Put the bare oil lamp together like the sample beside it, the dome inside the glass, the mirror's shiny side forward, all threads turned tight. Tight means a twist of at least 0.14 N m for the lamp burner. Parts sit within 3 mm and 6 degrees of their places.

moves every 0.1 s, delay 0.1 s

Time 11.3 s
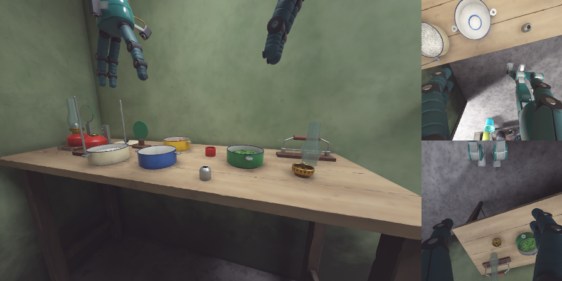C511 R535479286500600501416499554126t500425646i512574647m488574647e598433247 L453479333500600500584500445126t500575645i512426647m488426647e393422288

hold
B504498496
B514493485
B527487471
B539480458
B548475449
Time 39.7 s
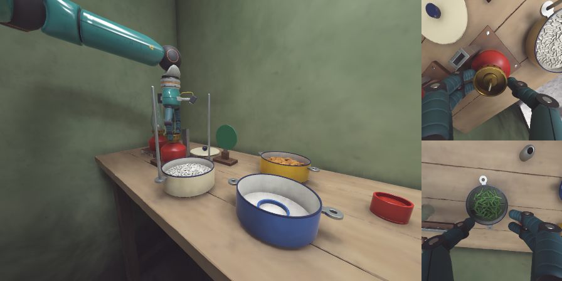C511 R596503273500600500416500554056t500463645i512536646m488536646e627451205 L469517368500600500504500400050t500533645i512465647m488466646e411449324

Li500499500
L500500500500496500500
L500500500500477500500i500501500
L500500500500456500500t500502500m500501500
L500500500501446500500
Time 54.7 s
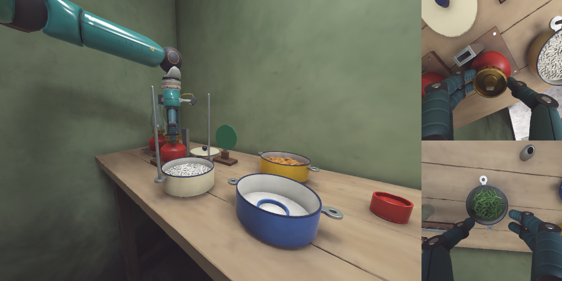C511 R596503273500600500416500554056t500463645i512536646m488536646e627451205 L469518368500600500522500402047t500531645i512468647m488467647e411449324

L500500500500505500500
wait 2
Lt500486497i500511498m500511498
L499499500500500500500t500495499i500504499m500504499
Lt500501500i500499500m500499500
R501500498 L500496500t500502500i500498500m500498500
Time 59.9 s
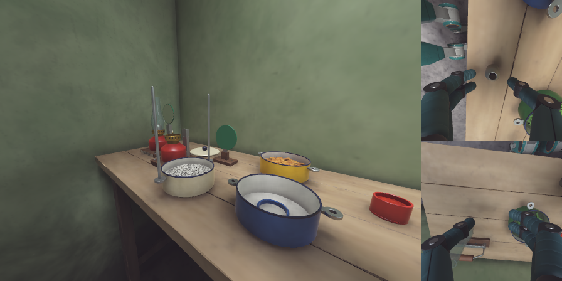C511 R615503236500600500416500554056t500463645i512536646m488536646e620445162 L554526258500600500559500581052t500535645i512466647m488466646e507428299

L504525499t500495500i500505500m500505500
L501521499i500505500
L500512500i500502500m500502500
L500504500t500494499i500505499m500505499
Lt500498500i500502500m500502500
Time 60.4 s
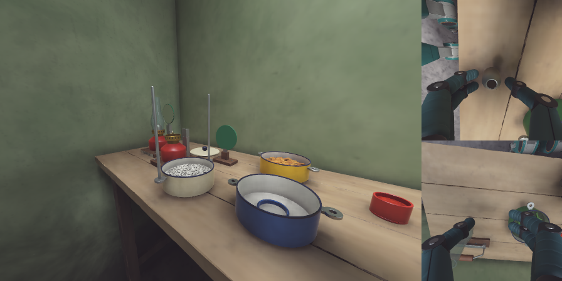C511 R615503236500600500416500554056t500463645i512536646m488536646e620445162 L555536257500600500559500581043t500530645i512471647m488470646e511434298

Lt500495499i500505499m500504499
Lt500497501i500504501m500504501
Lt500496501i500504501
Lt500497501i500504501m500504501
Lt500495500i500506500m500505500
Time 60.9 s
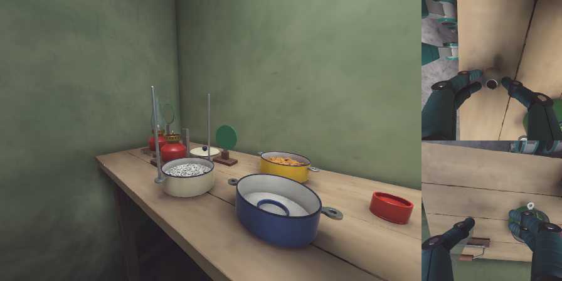C511 R615503236500600500416500554056t500463645i512536646m488536646e620445162 L555536257500600500559500581032t500525645i512476647m488475647e511434298

Lt500495500i500506500m500506500
Lt500499500i500502500m500506500
Lt500497499i500503499m500502499
Lt500492497i500506497m500504498
Lt500488496i500508497m500506497
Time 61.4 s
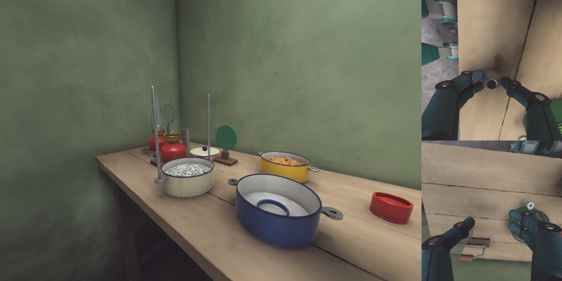C511 R615503236500600500416500554056t500463645i512536646m488536646e620445162 L555536257500600500559500581026t500523646i512480647m488480647e511434298

Lt500491497i500506498m500505498
Li500507498
hold
Lm500506498
Lt500491497
L500498500
L500486500500501500500i500508498
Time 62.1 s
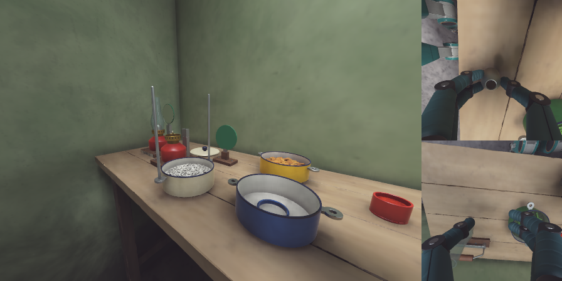C511 R615503236500600500416500554056t500463645i512536646m488536646e620445162 L555536257500600500559500581024t500521645i512480647m488480646e511434298

L500471500500503500500
L498455501500508500500t500490497
L496444502500514500500m500507498
L491439504500516501500t500489496i500509497
L486440507500517501500m500508498
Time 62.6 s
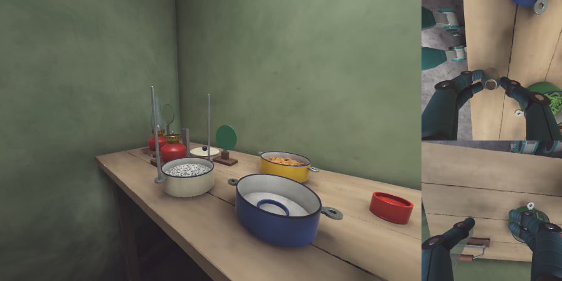C511 R615503236500600500416500554056t500463645i512536646m488536646e620445162 L554518258501600500568500573024t500521645i512480647m488480646e504426301

L479442512500517501500
L473446516500517501500
L468451521500517501500e455483516
L463457525500517501500
L459464530499517501500
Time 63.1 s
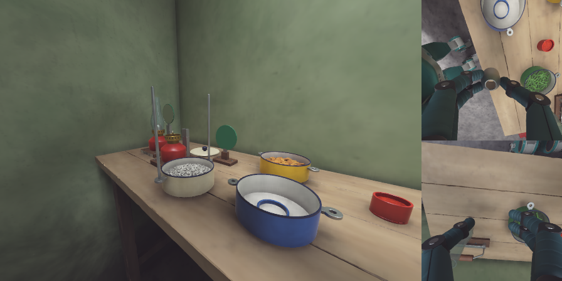C511 R615503236500600500416500554056t500463645i512536646m488536646e620445162 L542488265501600500588499548024t500521645i512480647m488480646e483414308

L457470534499517501500
L456476538500517501500
L455481540500517501500
L456486543500517502500e444514512
L457489546500517501500e445517508
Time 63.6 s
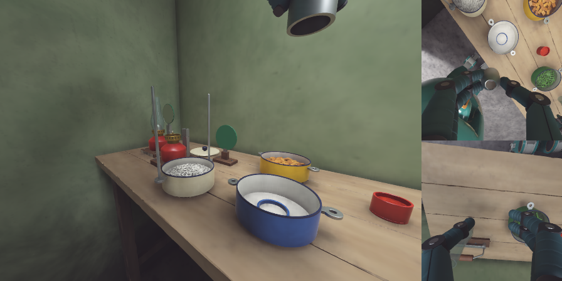C511 R615503236500600500416500554056t500463645i512536646m488536646e620445162 L519472284501600500598499517024t500521645i512480647m488480646e453417320

L459493547500517501500e448520505
L460496549500517501500e452521502
L462499551500517501500e457521499
L463501552500517501500
L465504552500517501500
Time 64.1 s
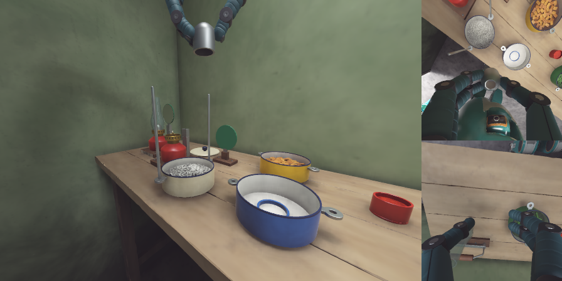C511 R615503236500600500416500554056t500463645i512536646m488536646e620445162 L497469310501600499599499486024t500521645i512480647m488480646e425428322

L467506553501518501500
L469510555501518501500
L472514555500518501500
L475519555500518500500
L478524554501517500500e493508499
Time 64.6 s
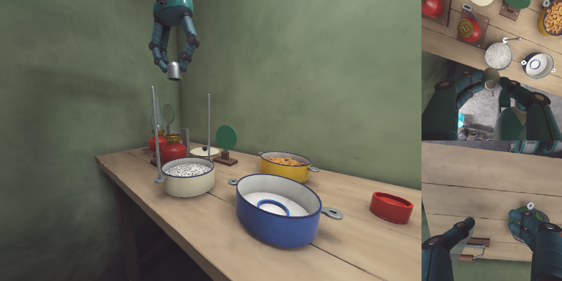C511 R615503236500600500416500554056t500463645i512536646m488536646e620445162 L479473339500600499590500455024t500521645i512480647m488480646e411437320

L481532550501517500500
L485539545501518500500
L490548535501518500500
L495552525501516500500
L498545514501511500500
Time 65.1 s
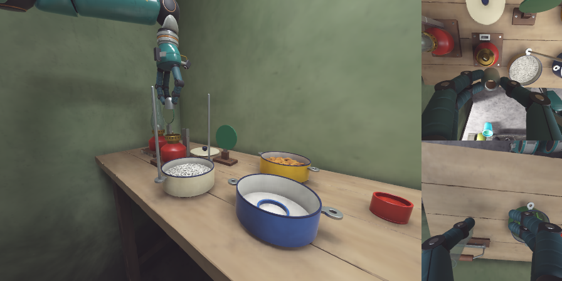C511 R615503236500600500416500554056t500463645i512536646m488536646e620445162 L469492364500600499571499430024t500521645i512480647m488480646e410443322

L499534506501505500500
L500519501500502500500
hold
L501500500
hold
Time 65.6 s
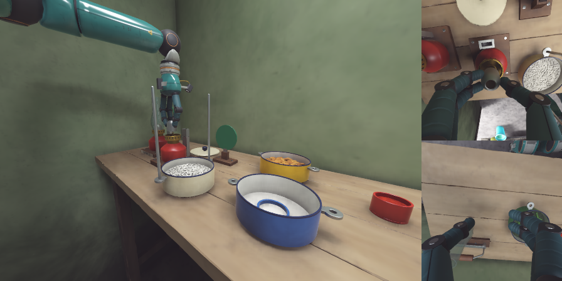C511 R615503236500600500416500554056t500463645i512536646m488536646e620445162 L469507368500600500563500423024t500521645i512480647m488480646e410447323

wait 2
L500500500501500499500
L500501501502500498500
L500502502501500498500
L500504501
L500505500
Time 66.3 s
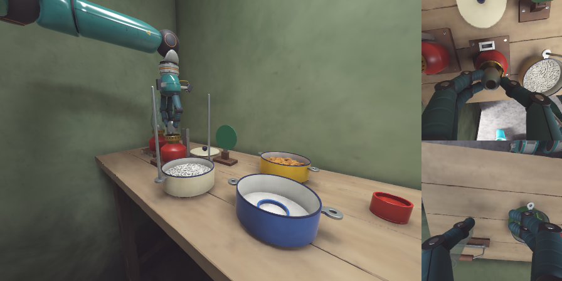C511 R615503236500600500416500554056t500463645i512536646m488536646e620445162 L469507369502600501563500423024t500521645i512480647m488480646e409447323

L500505500
L500505500
L500505500
L500505500
L500505500
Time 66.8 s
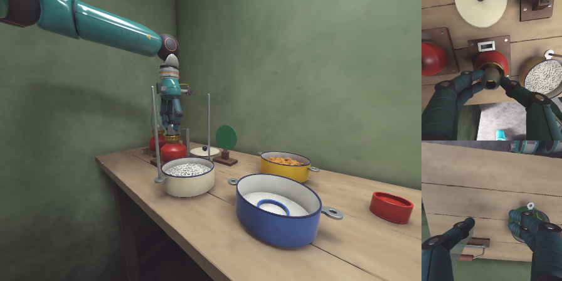C511 R615503236500600500416500554056t500463645i512536646m488536646e620445162 L469510369502600501563500423024t500521645i512480647m488480646e409448323

L500505500
L500505500
L500505500
L500505500
L500504499
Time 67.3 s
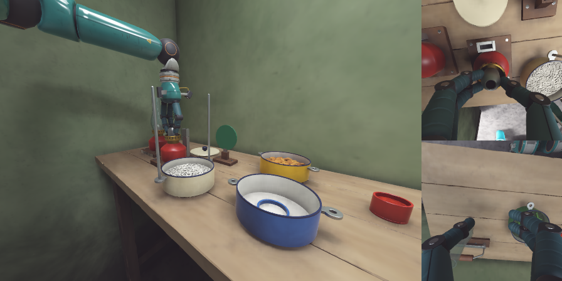C511 R615503236500600500416500554056t500463645i512536646m488536646e620445162 L469513369502600501563500423024t500521645i512480647m488480646e409449323

hold
hold
hold
L500501500500499500500t500495499i500505499m500504499
Lt500499500i500501500m500501500
L500500500500499500500t500502500i500498500m500499500
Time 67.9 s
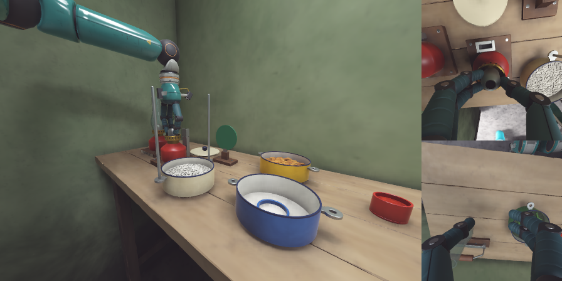C511 R615503236500600500416500554056t500463645i512536646m488536646e620445162 L469513369502600501564500423024t500521645i512480647m488480647e409449323

L500497500t500503500i500497500m500497500
L500488500t500504500i500496500m500496500
L501478502500503500500t500507500i500492500m500492500e502492499
R500500500 L507470511500514500500i500494500m500494500
L515467522500526501500t500496500i500504500m500504500
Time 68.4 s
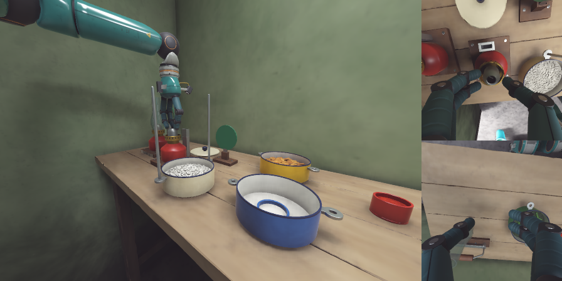C511 R614503236500600500416500554056t500463645i512536646m488536646e620445162 L469507369502600501561500421037t500528646i512473647m488473647e409448323

L528473530500534502500t500494499i500506499m500505499
L538480533500538502500t500497500i500504500m500503500
L547485527500540501500t500498499i500503499m500502499
L552489517501540501500t500495499i500505499m500505499e556498513
L554493502501540501500t500499500i500502500m500501500e550497508
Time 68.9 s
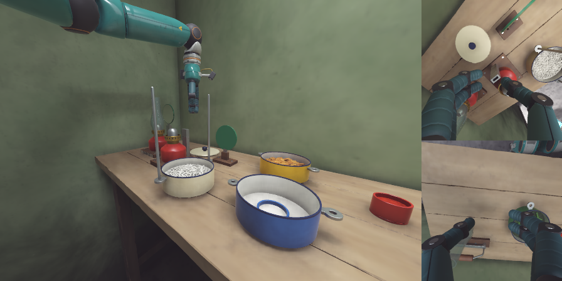C511 R614504236500600500416500554056t500463645i512536646m488536646e620445162 L488495383502600500499500400029t500523645i512477647m488477646e431447331

L553497490501540501500t500496499i500504499m500503499e542499505
L548506480500539501500t500500501i500501500m500500501e529503502
L540511475500534501500t500496499i500503499m500503499
L526518478500522501500t500502501i500498501m500500501
L514519486500509500500
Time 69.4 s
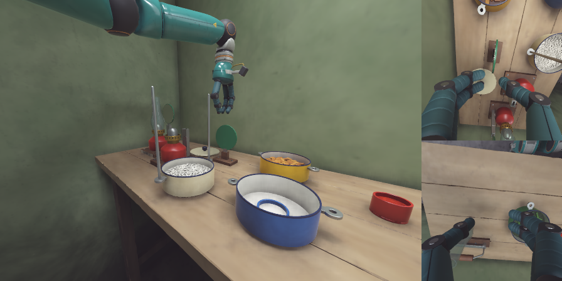C511 R615503237500600500416500554056t500463645i512536646m488536646e620445162 L513497376500600501437500423022t500519644i512481646m488480646e451447334

L505514494
Li500499500
L500500500
hold
L500500500500501500500
hold
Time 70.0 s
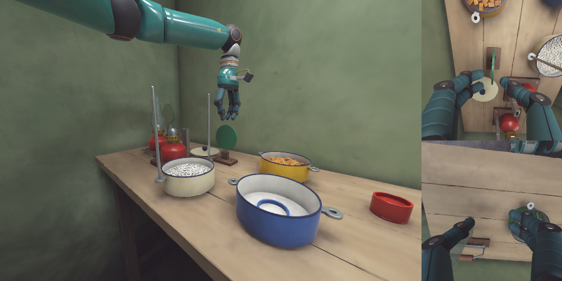C511 R615503237500600500416500554056t500463645i512536646m488536646e620445162 L515502373500600501434501425026t500522645i512479647m488479647e452449334

L500506500499500500500
L499516499
L499527498
L499533499
L500530500t500495500i500505500m500505500
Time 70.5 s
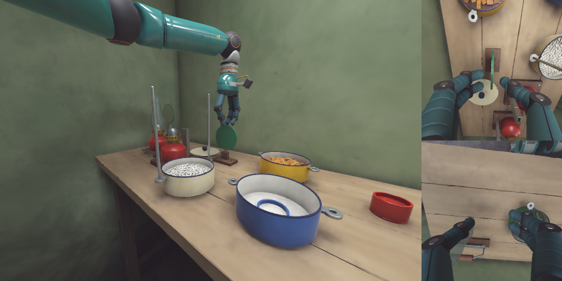C511 R615503237500600500416500554056t500463645i512536646m488536646e620445162 L515508373500600500434500425026t500522645i512479647m488479647e451452335

L500524499
L500515499t500499500i500501500m500501500
L500506500t500495499i500504499m500505499
Lt500498499i500502499m500502499
Lt500494498i500505498m500505498
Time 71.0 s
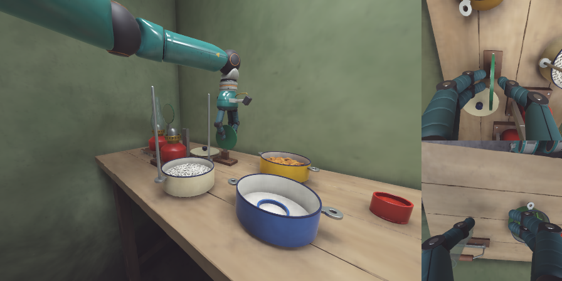C511 R615503237500600500416500554056t500463645i512536646m488536646e620445162 L515519372500600500434500425018t500518645i512483646m488483647e451457336

L500500500t500497501i500504501m500504501
Lm500503501
Lt500498501i500502501m500503501
Lt500496500i500505500m500505500
Lt500495500i500505500m500505500
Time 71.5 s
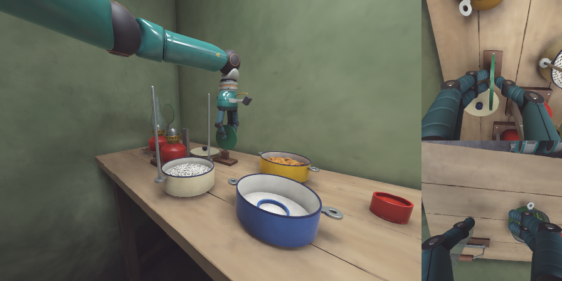C511 R615503237500600500416500554056t500463645i512536646m488536646e620445162 L515519373500600500434500425008t500513645i512488647m488488647e451457336

Lt500495500i500505500m500505500
Lt500501500i500505500m500505500
Lt500497498i500503498m500503498
Lt500491496i500506497m500506497
Lt500485493i500508495m500508495
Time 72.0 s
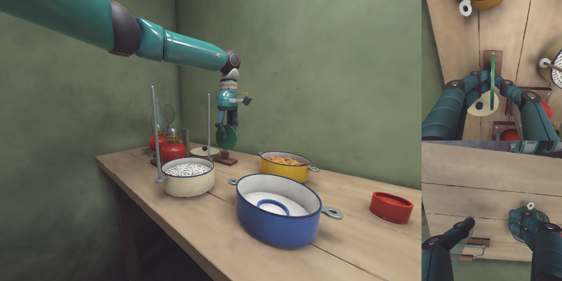C511 R615503237500600500416500554056t500463645i512536646m488536646e620445162 L515519373500600500434500425001t500511646i512492647m488493647e451457336

Li500508496
Li500509496m500509496
Lm500510496
hold
hold
L500489500
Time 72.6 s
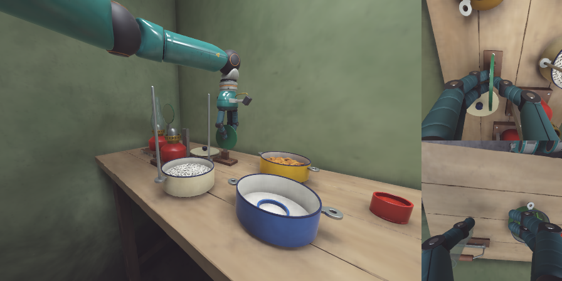C511 R615503237500600500416500554056t500463645i512536646m488536646e620445162 L515519372500600500434500425000t500509645i512492646m488493646e451457336

L500477500500499500500
L500471500500495500500
L500470500500488500500e502483497
L500466501500474500500
L499461501501460500500
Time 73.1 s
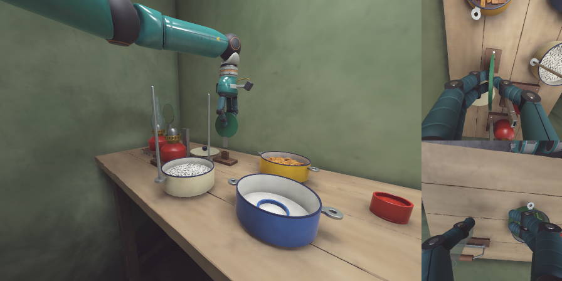C511 R615503237500600500416500554056t500463645i512536646m488536646e620445162 L515506372500600500444500417000t500509645i512492646m488493646e451451335

L497458501501452501500
L495457501500449501500
L492457501500448500500
L489458502501448500500
L483461504501449501500e498479492
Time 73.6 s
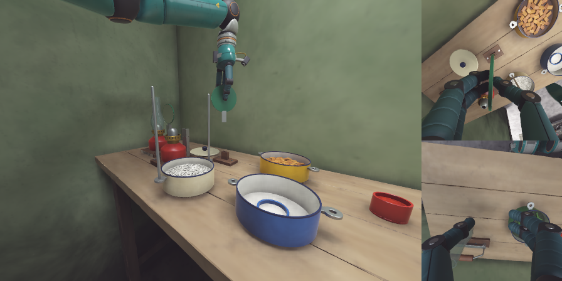C511 R615503237500600500416500554056t500463645i512536646m488536646e620445162 L512483373500600499530499405000t500509645i512492646m488493646e453441332

L477464505501448501500
L470471506501448501500
L464480507501449502500
L460491507501449502500
L458501508501448502500
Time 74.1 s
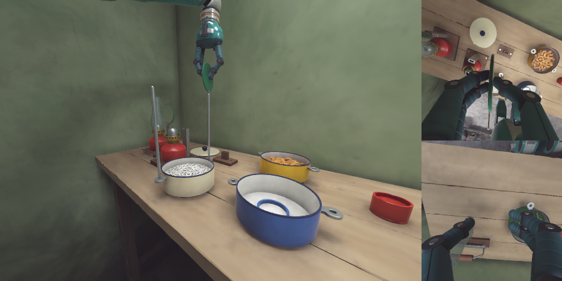C511 R615503237500600500416500554056t500463645i512536646m488536646e620445162 L497468376498600498595501470000t500509645i512492646m488493646e448433329

L461513507501449502500
L466524506501449503500e473506498
L476532505501451503500e479507499
L485535503501455502500
L492534501501469502500
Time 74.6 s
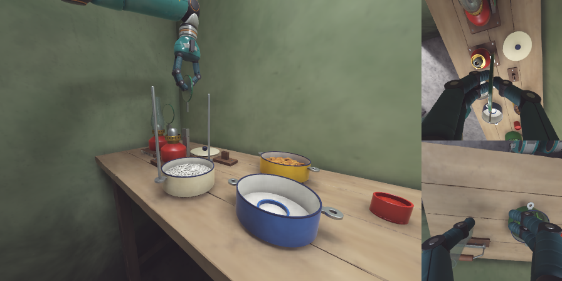C511 R615503237500600500416500554056t500463645i512536646m488536646e620445162 L480479379496600496581506559000t500509645i512492646m488493646e434435328

L496530501501484501500
L499517501501494500500
L500506500
L500500499
hold
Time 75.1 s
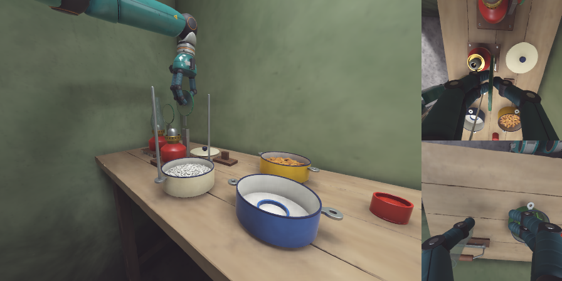C511 R615503236500600500416500554056t500463645i512536646m488536646e620445162 L478489380496600496565506575000t500509645i512492646m488493646e430439329

hold
L500501500
L500503499500501500500
L501505499
L501505499500501499500
L501505499500501499500
